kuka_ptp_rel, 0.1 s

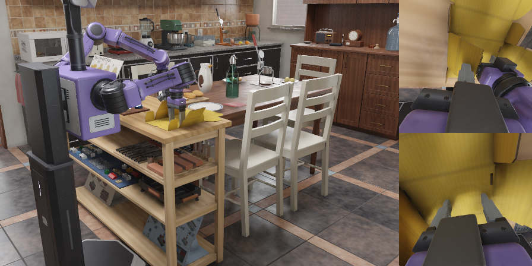R joints 104 16 67 82 -48 -88 87, 530 -30 15, 0 0 -100, 0 -100 0, 72. L joints 137 8 33 86 -2 -67 49, 539 60 110, -1 -19 -98, 0 -98 19, 0. Torso joints 672. Base. Camera -640 -1480 571, 64 70 -32, 74 -68 -1

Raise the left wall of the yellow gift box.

R: PTP_REL {A1 -0.02, A2 0.16, A3 0.01, A4 0.08, A5 -0.04, A6 0.05, A7 -0.10}
R: GRIP(72.2)
L: PTP_REL {A1 3.69, A2 1.48, A3 -0.39, A4 4.98, A5 -1.29, A6 2.07, A7 0.45}
L: GRIP(0.2)
